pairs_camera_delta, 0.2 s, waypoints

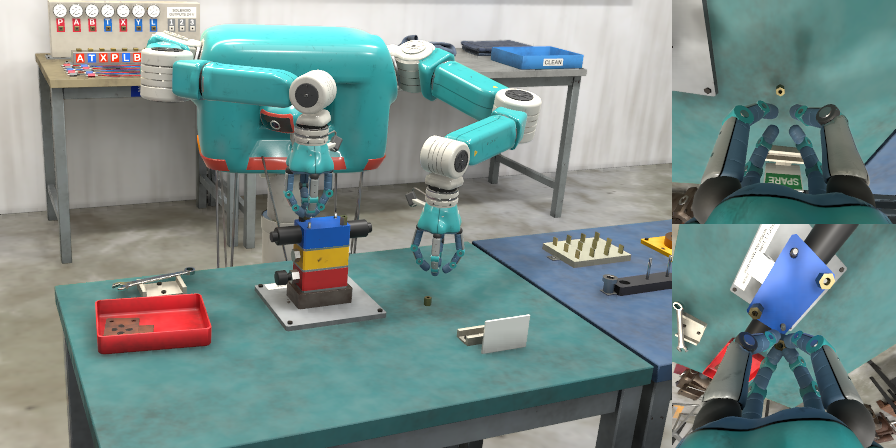R -50 -24 1567, -5 94 33, 26 34 -91, 7, tips 0 -15 125, 9 0 123, 0 5 121, -10 0 123. L 189 79 1656, -3 93 36, 21 -34 92, 22, tips 0 18 123, 18 0 123, 0 -18 123, -18 0 123. Base. Camera 707, 5 -94 -34

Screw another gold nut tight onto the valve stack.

R: position x=+0 y=+0 z=+0 rotation rx=-0.1 ry=+0.9 rz=+0.2 grip=-7 thumb thumb_x=+0 thumb_y=+19 thumb_z=-11 index index_x=-17 index_y=-2 index_z=-10 middle middle_x=+0 middle_y=-13 middle_z=-8 ring ring_x=+17 ring_y=-2 ring_z=-10 | L: position x=+5 y=+22 z=+9 rotation rx=+0.3 ry=-20.3 rz=-7.6 grip=+1 thumb thumb_x=+0 thumb_y=+0 thumb_z=+0 index index_x=+1 index_y=+0 index_z=+0 middle middle_x=+0 middle_y=-1 middle_z=+0 ring ring_x=-1 ring_y=+0 ring_z=+1 | base forward=+0 left=+0 turn_left=+0.1
